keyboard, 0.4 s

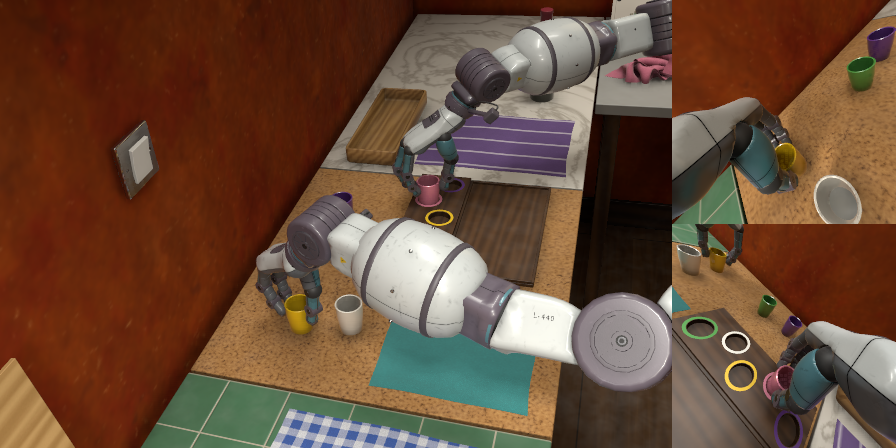R 104 855 1327, 0 100 -1, -100 0 -3, 38, tips 21 26 153, 33 83 154, 8 86 154. L -166 866 989, -1 100 0, 78 1 -62, 41, tips 21 -17 153, 34 -79 155, 9 -76 155. Camera 916, -6 58 82, 99 10 0

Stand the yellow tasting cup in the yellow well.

R> r1 z3 thumb 0 -11 2 index 0 5 1 middle 0 6 1 L> d6 r27 w6 x18 thumb 1 -16 -1 index -1 8 -2 middle -1 3 -2
